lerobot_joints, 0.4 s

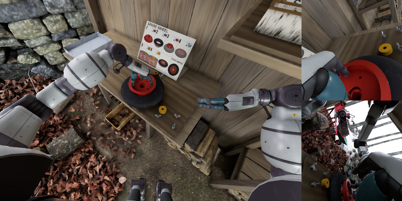R joints 5 31 19 123 -78 92 80, 450 -259 1050, 52 51 -69, -43 85 30, 119, tips 21 -14 152, 30 130 154, 6 130 155. L joints 53 41 -50 101 79 -71 -39, 625 109 951, 2 2 -100, -15 99 1, 69, tips 23 0 155, 21 -125 154, 9 -54 93. Torso joints 560. Base. Head 5 56. Camera 111 6 1528, 55 5 -83, 9 -100 0
{"right_j1.pos": 4.6, "right_j2.pos": 30.8, "right_j3.pos": 18.8, "right_j4.pos": 123.1, "right_j5.pos": -77.7, "right_j6.pos": 91.7, "right_j7.pos": 80.2, "right_grip.pos": 100, "right_thumb_x.pos": 21.3, "right_thumb_y.pos": -13.6, "right_thumb_z.pos": 151.9, "right_index_x.pos": 29.9, "right_index_y.pos": 129.6, "right_index_z.pos": 153.6, "right_middle_x.pos": 5.8, "right_middle_y.pos": 130.3, "right_middle_z.pos": 154.5, "left_j1.pos": 52.5, "left_j2.pos": 41.2, "left_j3.pos": -49.8, "left_j4.pos": 100.6, "left_j5.pos": 79.1, "left_j6.pos": -70.7, "left_j7.pos": -39.3, "left_grip.pos": 58, "left_thumb_x.pos": 23.2, "left_thumb_y.pos": -0.5, "left_thumb_z.pos": 155.1, "left_index_x.pos": 21.5, "left_index_y.pos": -124.6, "left_index_z.pos": 154.3, "left_middle_x.pos": 8.8, "left_middle_y.pos": -54.5, "left_middle_z.pos": 93.2, "t1.pos": 559.7, "forward.pos": 0.0, "left.pos": 0.0, "turn_left.pos": 0.0, "pan.pos": 4.9, "tilt.pos": 56.1}

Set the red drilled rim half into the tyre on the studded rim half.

{"right_j1.pos": 4.6, "right_j2.pos": 30.8, "right_j3.pos": 18.9, "right_j4.pos": 123.1, "right_j5.pos": -77.7, "right_j6.pos": 91.7, "right_j7.pos": 80.2, "right_grip.pos": 100, "right_thumb_x.pos": 21.3, "right_thumb_y.pos": -13.5, "right_thumb_z.pos": 151.9, "right_index_x.pos": 30.0, "right_index_y.pos": 129.5, "right_index_z.pos": 153.6, "right_middle_x.pos": 5.7, "right_middle_y.pos": 130.2, "right_middle_z.pos": 154.5, "left_j1.pos": 51.5, "left_j2.pos": 41.0, "left_j3.pos": -50.1, "left_j4.pos": 100.1, "left_j5.pos": 78.4, "left_j6.pos": -69.5, "left_j7.pos": -40.3, "left_grip.pos": 100, "left_thumb_x.pos": 23.5, "left_thumb_y.pos": 45.7, "left_thumb_z.pos": 135.1, "left_index_x.pos": 20.9, "left_index_y.pos": -163.1, "left_index_z.pos": 132.2, "left_middle_x.pos": 8.9, "left_middle_y.pos": -54.5, "left_middle_z.pos": 93.3, "t1.pos": 559.8, "forward.pos": -0.1, "left.pos": 0.0, "turn_left.pos": 0.0, "pan.pos": 4.8, "tilt.pos": 56.1}
